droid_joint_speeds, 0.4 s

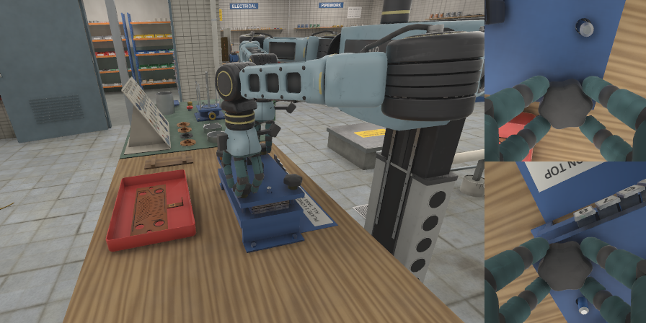R joints 95 42 -99 127 -90 83 -163, 354 -101 991, 0 0 -100, 38 92 0, 23, tips 19 -20 131, 19 20 131, -19 19 131, -19 -20 132. L joints 93 36 -97 99 -88 85 163, 474 116 992, 0 0 -100, -17 99 0, 24, tips 19 21 131, 19 -20 131, -19 -20 131, -19 20 131. Torso joints 743. Base. Camera 600 641 1291, -22 -89 -41, -97 25 -3

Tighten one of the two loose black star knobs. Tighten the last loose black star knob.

[-0.02, 0.00, 0.01, 0.00, -0.01, 0.01, 2.06, 0.96, -0.001, 0.037, -0.019, 0.000, -0.050, -0.035, 0.000, -0.051, -0.033, 0.000, 0.052, -0.035, -0.03, 0.00, 0.03, 0.00, -0.03, 0.01, -2.05, 0.95, 0.000, -0.028, -0.013, 0.000, 0.043, -0.024, 0.000, 0.041, -0.022, 0.000, -0.043, -0.025, 0.005, 0.000, 0.000, 0.000]
